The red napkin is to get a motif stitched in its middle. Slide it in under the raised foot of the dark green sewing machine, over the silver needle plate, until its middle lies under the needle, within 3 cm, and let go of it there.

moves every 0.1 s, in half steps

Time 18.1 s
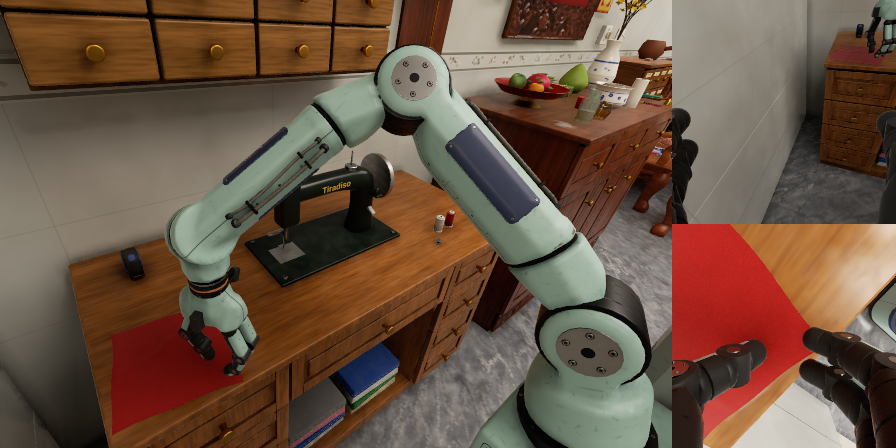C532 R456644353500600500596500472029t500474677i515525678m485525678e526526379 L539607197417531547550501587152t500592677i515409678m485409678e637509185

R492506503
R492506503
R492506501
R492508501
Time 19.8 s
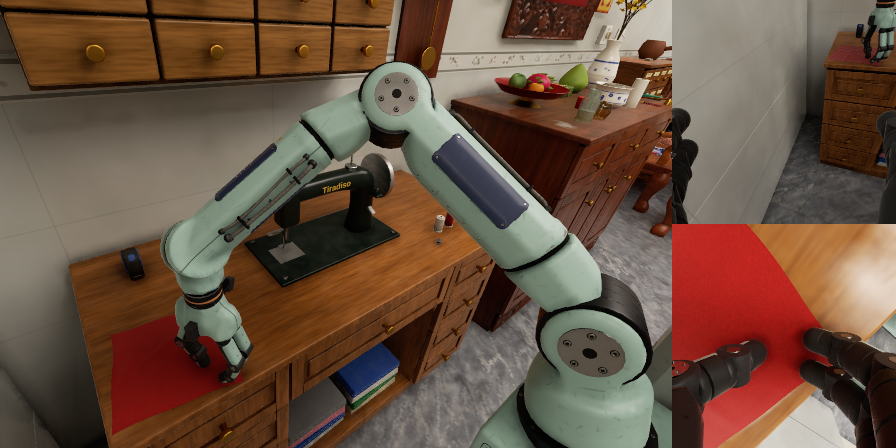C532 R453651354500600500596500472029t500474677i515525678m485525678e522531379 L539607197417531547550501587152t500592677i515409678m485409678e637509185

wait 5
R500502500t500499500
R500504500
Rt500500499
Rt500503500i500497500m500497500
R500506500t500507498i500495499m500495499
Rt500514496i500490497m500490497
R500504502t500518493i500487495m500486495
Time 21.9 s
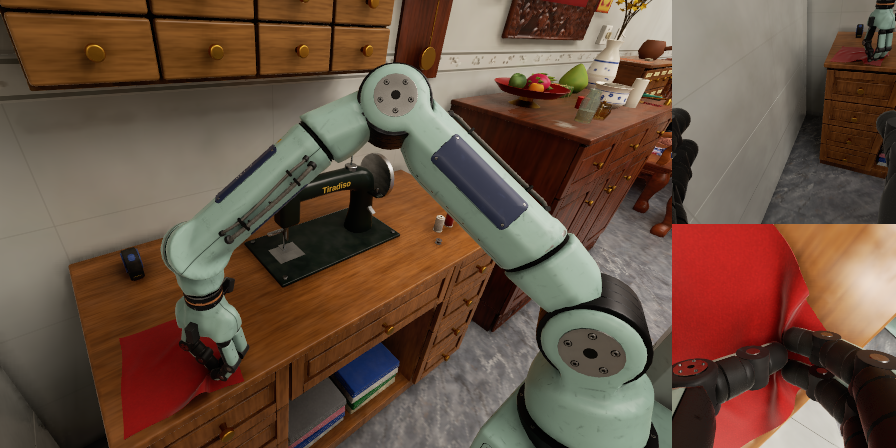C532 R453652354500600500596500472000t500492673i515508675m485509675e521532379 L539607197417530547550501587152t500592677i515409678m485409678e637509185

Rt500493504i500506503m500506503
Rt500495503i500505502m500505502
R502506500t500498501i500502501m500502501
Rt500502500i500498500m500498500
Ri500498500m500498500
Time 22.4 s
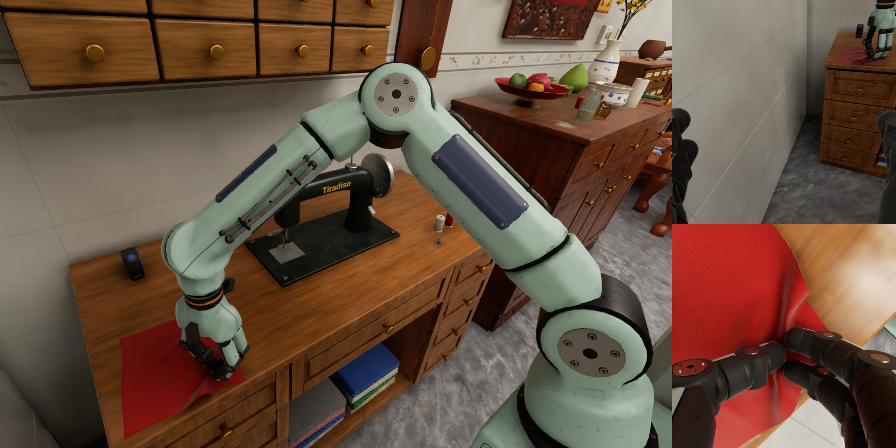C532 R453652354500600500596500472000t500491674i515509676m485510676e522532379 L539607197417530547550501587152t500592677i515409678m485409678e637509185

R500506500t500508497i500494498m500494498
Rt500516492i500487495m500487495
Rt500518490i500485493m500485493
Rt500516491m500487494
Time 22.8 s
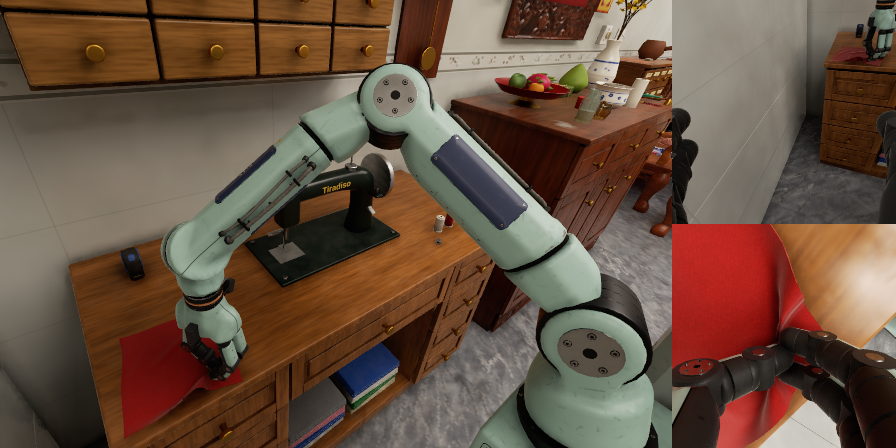C532 R453652354500600500596500472000t500497672i515505675m485505674e521532379 L539607197417530547550501587152t500592677i515409678m485409678e637509185

R500504502i500487494
hold
R500506502
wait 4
R504500513506490503500
R509494527512482504500
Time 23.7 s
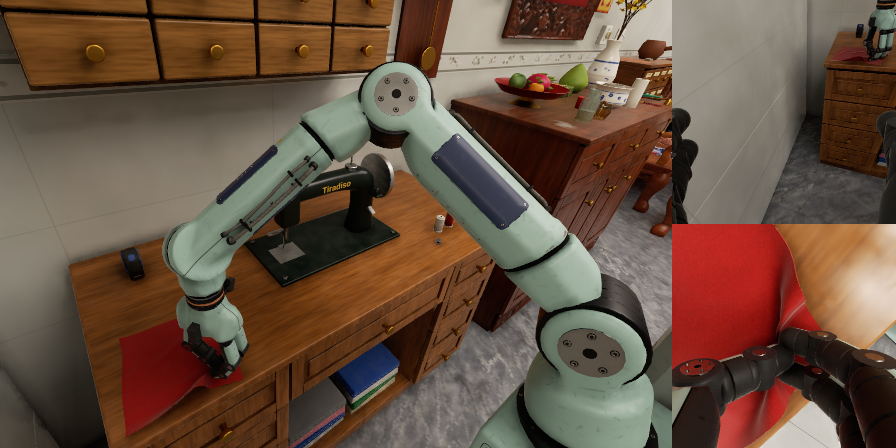C532 R454652355499600503597502477000t500497672i515505675m485505674e522531379 L539607197417531547550501587152t500592677i515409678m485409678e637509185

R514486544516478504500
R517482555518476504500i500487494
R516480563518474504500
R515482567518474504500m500487494
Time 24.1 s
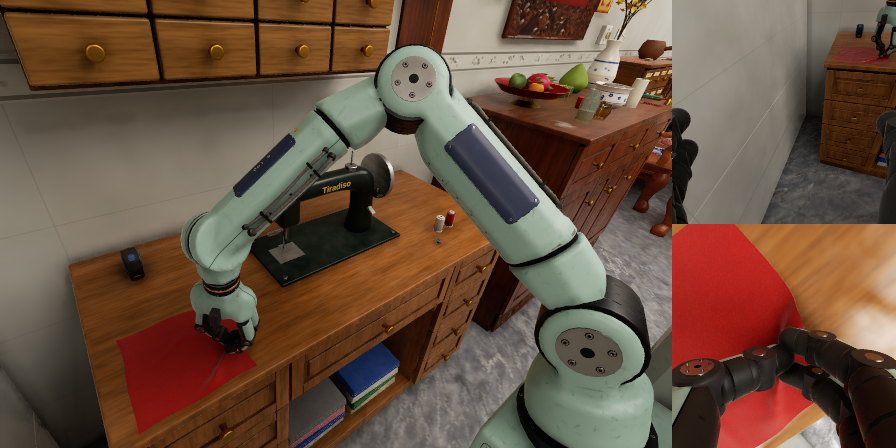C532 R456649366495599513600506493000t500497672i515505675m485505674e527526380 L539607197417530547550501587152t500592677i515409678m485409678e637509185

R519486573520474505500t500516492
R519488573520472505500
R512492546514482502500t500516491i500486494m500487494
R504496517m500486494
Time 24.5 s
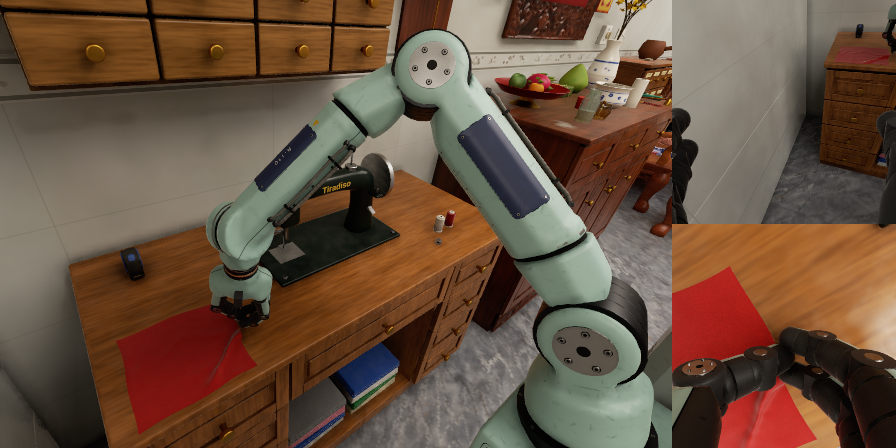C532 R460646380489596524599509512000t500498672i515505675m485505675e532521380 L539607197417530547550501587152t500592677i515409678m485409678e637509185

Rt500516491
R500500500500500500500i500485493
R501496494496502499500t500510493i500491495m500492495
R500492486492508497500t500493500i500506500m500507500
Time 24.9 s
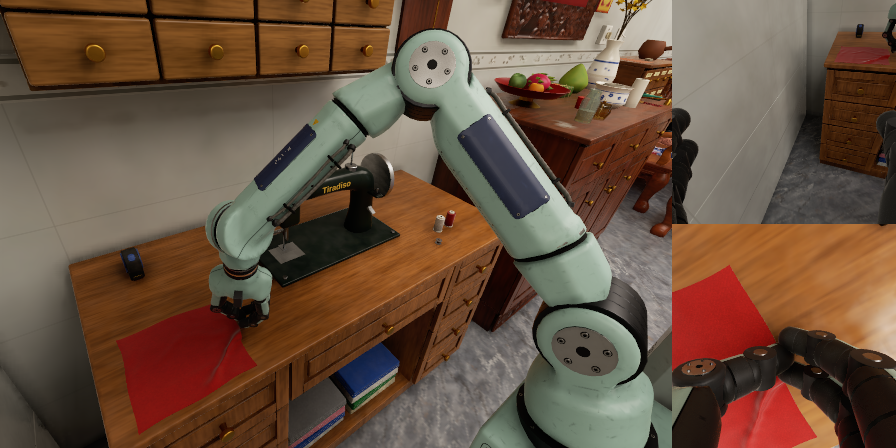C532 R460646379489597523599508510000t500497672i515505675m485505675e532521380 L539607197417531547550501587152t500592677i515409678m485409678e637509185

R497488473488510496500t500478503i500519502m500519502
R497490461487512494500t500476504i500520503m500521503
R496494451485514494500t500481503i500518503m500517503
R496498441485514494500i500509501
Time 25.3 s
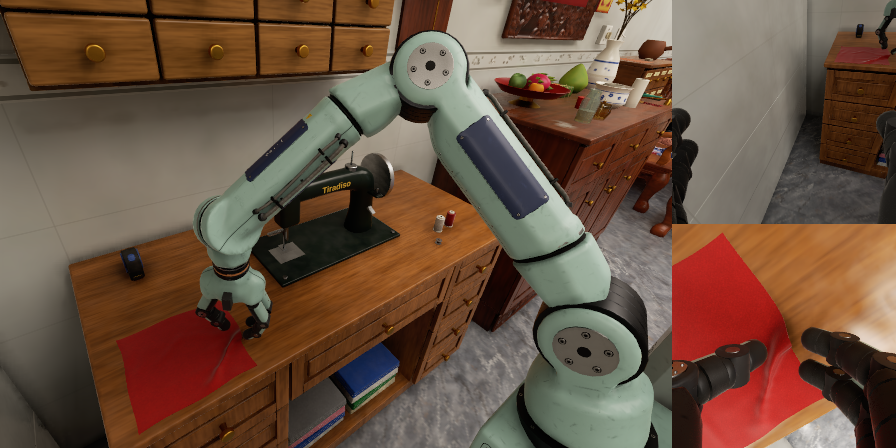C532 R459644370495599513600505500030t500473676i515525678m485526678e531521380 L539607197417531547550501587152t500592677i515409678m485409678e637509185

R498500441485512494500m500503501
R499502447484512496500i500501500
R497506461484512496500
R497510475486510496500t500501501
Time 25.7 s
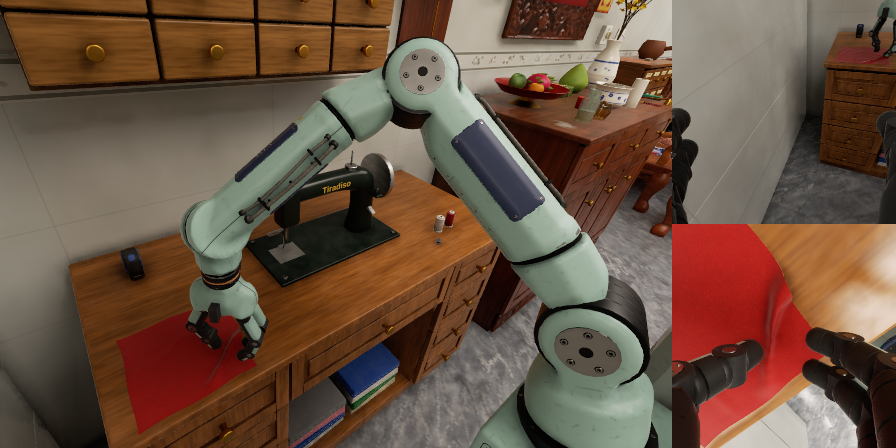C532 R459645360499600503600501491034t500471676i515528678m485528679e529523380 L539607197417531547550501587152t500592677i515409678m485409678e637509185

R500510488490508497500i500499500m500499500
Rt500501500
hold
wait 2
R498502500500498500500
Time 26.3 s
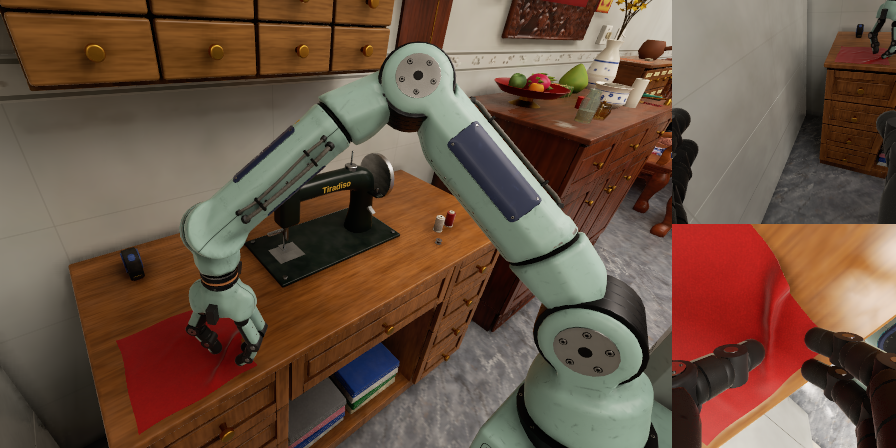C532 R459646359500600500599500488032t500472676i515527678m485527679e528525381 L539607197417531547550501587152t500592677i515409678m485409678e637509185

R496506497
R494510497
R496510499500498500500
R498510500
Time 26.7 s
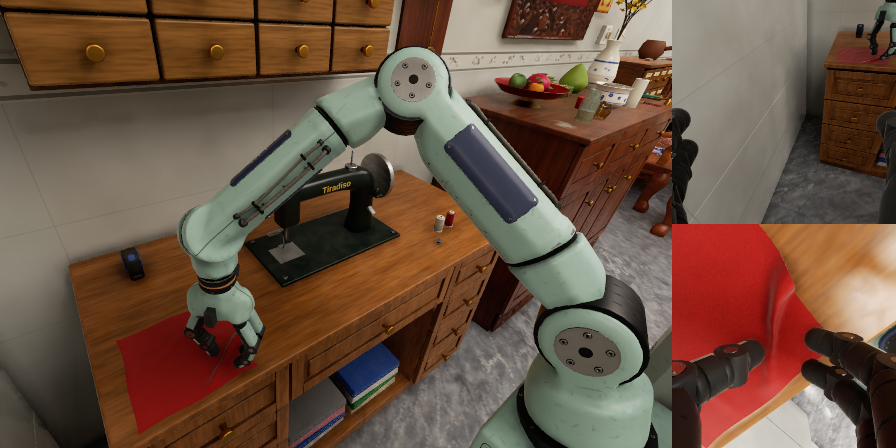C532 R458648358500600500599500490032t500472676i515527678m485527679e527527381 L539607197417531547550501587152t500592677i515409678m485409678e637509185

R498510500500498500500
R498512500
R498512500
R500510500
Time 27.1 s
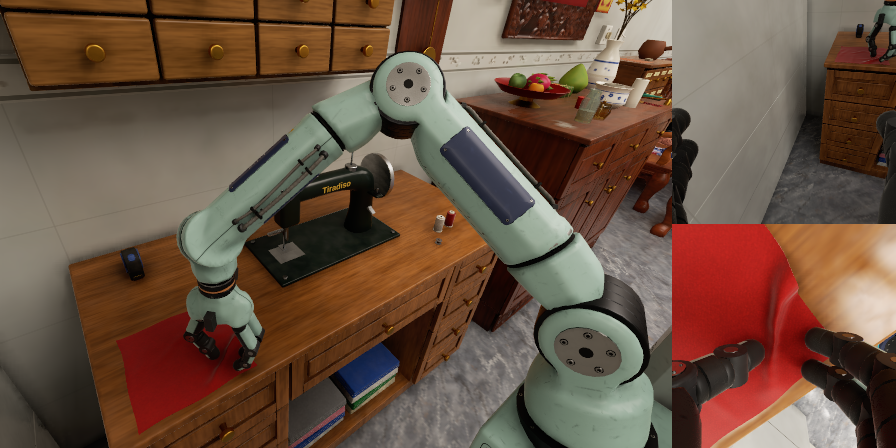C532 R457650358500600500600500491032t500472676i515527678m485527679e526528381 L539607197417531547550501587152t500592677i515409678m485409678e637509185

R500510500
R500510500
R500512500
R500500500
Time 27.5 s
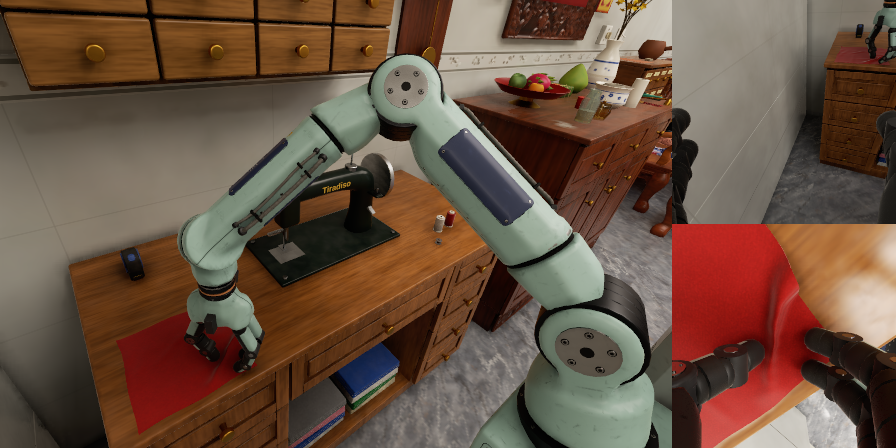C532 R457651358500600500600500491032t500472676i515526678m485526678e525529381 L539607197417530547550501587152t500592677i515409678m485409678e637509185

hold
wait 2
Rm500500499
hold
hold
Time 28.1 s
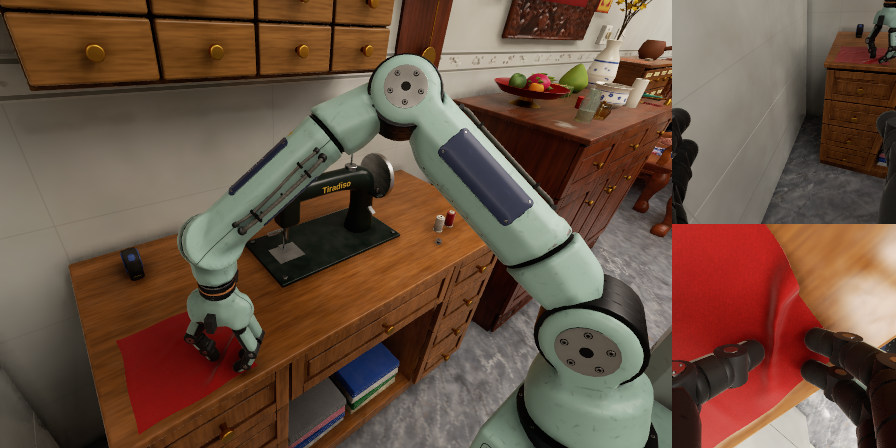C532 R457651358500600500600500490032t500472676i515527678m485526677e525529381 L539607197417531547550501587152t500592677i515409678m485409678e637509185

R500502500
R500504500m500500501
hold
R500504500t500503500i500497500m500498500
R500506500t500503499
Rt500512496i500490497m500491497
Rt500520493i500485495m500484495
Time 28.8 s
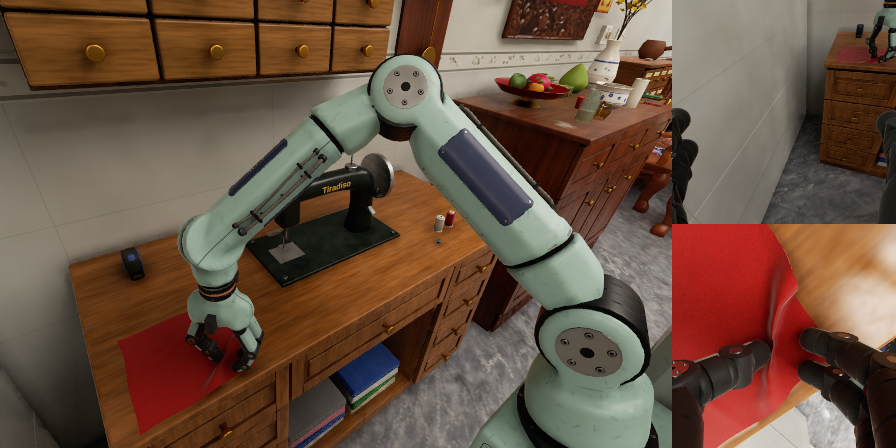C532 R457652358500600500600500490017t500480674i515520676m485520676e525529381 L539607197417531547550501587152t500592677i515409678m485409678e637509185

Rt500522491i500482494m500482494
Rt500516494i500486496m500486496
R500500500t500507499i500492499m500492499
R500504500t500500502i500497500m500498501
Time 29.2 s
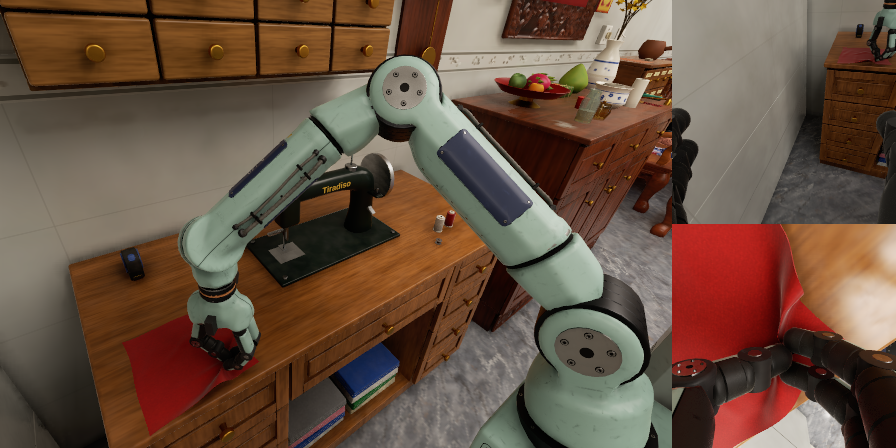C532 R457652358500600500600500490000t500495670i515508674m485507673e525529381 L539607197417531547550501587152t500592677i515409678m485409678e637509185

Rt500497503i500500501m500501502
R500504500t500495503i500502502m500503502
Rt500494504i500503503m500504503
R500506500t500494503i500504503m500505503
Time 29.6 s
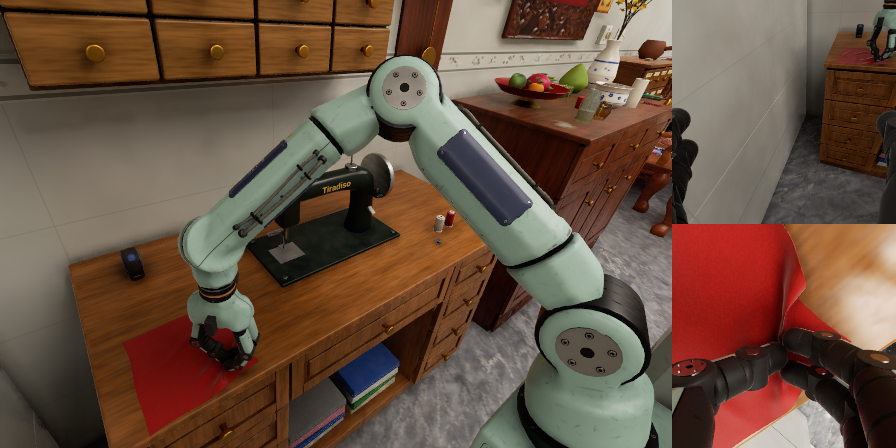C532 R457652358500600500600500490000t500491673i515508675m485508675e525529381 L539607197417530547550501587152t500592677i515409678m485409678e637509185

Rt500495503
Rt500494502i500506502m500505502
R502506500t500494503
Rt500498502i500502502m500502502
Rt500503500i500498500m500498500
Rt500507497i500494498m500495498
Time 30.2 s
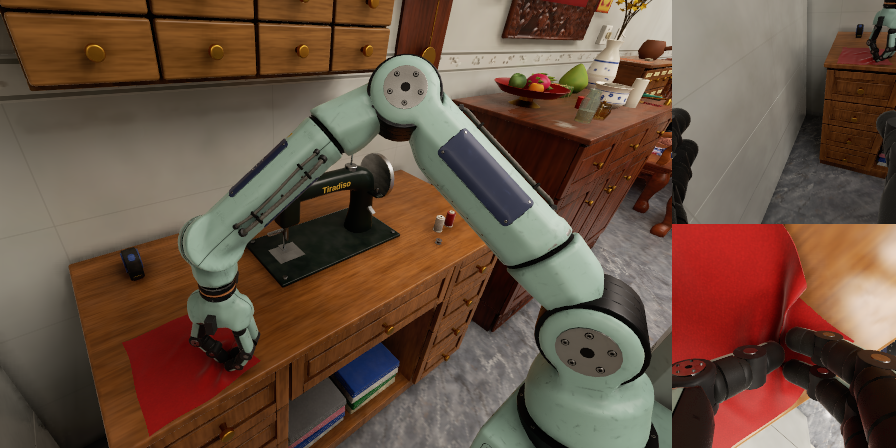C532 R457652358500600500600500490000t500490674i515510676m485510676e525529381 L539607197417530547550501587152t500592677i515409678m485409678e637509185

R500506500t500513494i500489496m500490496
Rt500517491i500486494m500486494
R500504500t500515492i500488495m500487495
Rt500515492i500488495
R500504500m500488495
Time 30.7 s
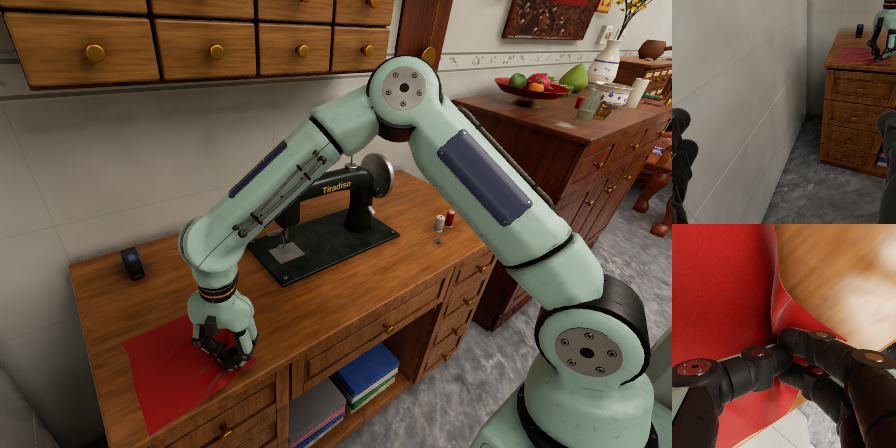C532 R457652358500600500600500490000t500496672i515504674m485504675e525529381 L539607197417530547550501587152t500592677i515409678m485409678e637509185

hold
Rt500515492m500487495
hold
Ri500488495
R501502506502496500500i500487494m500487494
R502496518508490503500t500516491
R505490535514484504500
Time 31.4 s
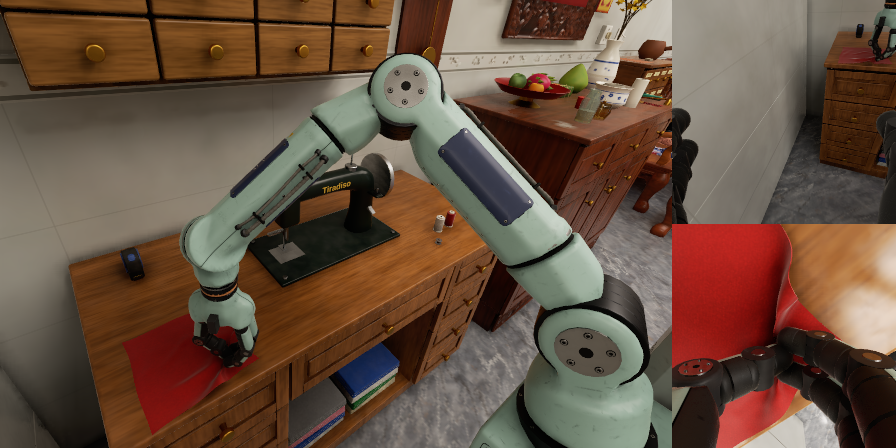C532 R458652361499600503600501495000t500496672i515503675m485504675e525529381 L539607197417531547550501587152t500592677i515409678m485409678e637509185

R508484547515480506500m500487494
R509482556517480506500
R510482564517480506500
R511484566519478507500
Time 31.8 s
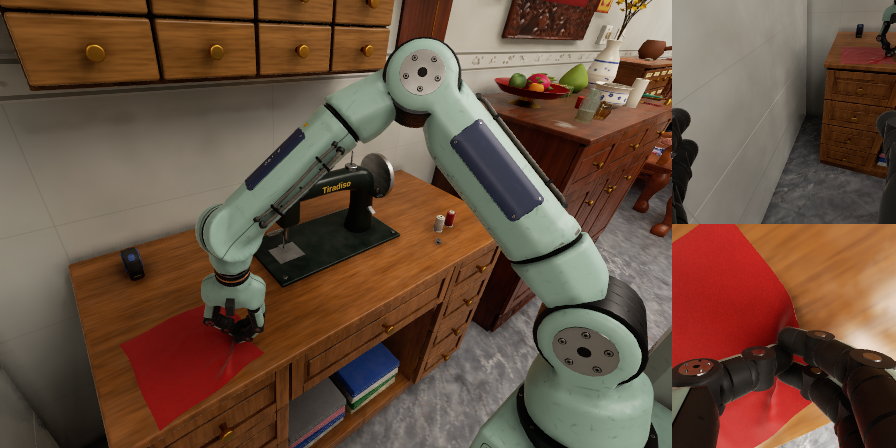C532 R459648374493599515599506511000t500496672i515503675m485504675e530523381 L539607197417531547550501587152t500592677i515409678m485409678e637509185

R513486568519476507500
R515488571519476507500
R514490560518478504500
R508494533
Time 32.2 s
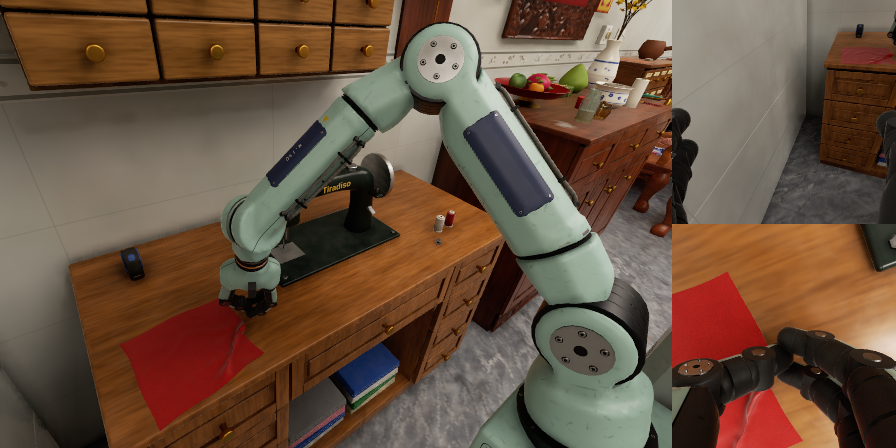C532 R462646387486596526596507528000t500496672i515503675m485504675e535518381 L539607197417530547550501587152t500592677i515409678m485409678e637509185

hold
hold
Rt500514493i500489495m500488495
R499496496496502499500t500508495i500494497m500494497
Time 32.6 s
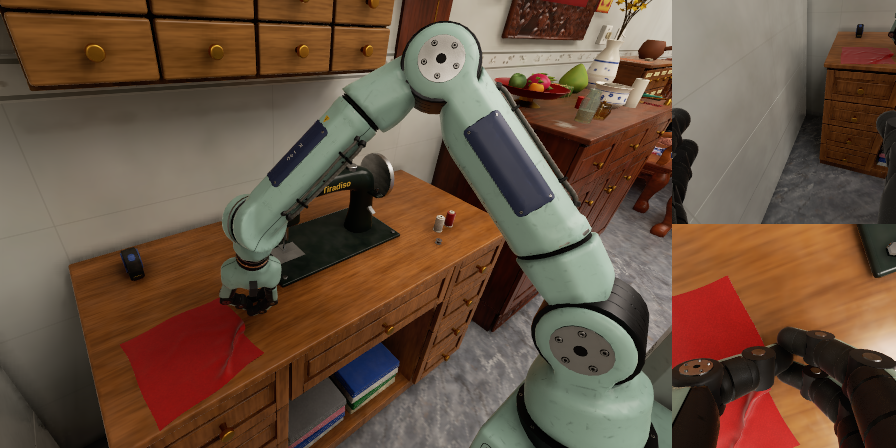C532 R462646387486596526596507528000t500496672i515503675m485504675e536518381 L539607197417531547550501587152t500592677i515409678m485409678e637509185

R497494490492506497500t500490501i500511501m500510501
R496492481491508495500t500477503i500527503m500527503
R495494473491508495500t500470504m500525503
R492496467488510496500t500476503i500522502m500522502
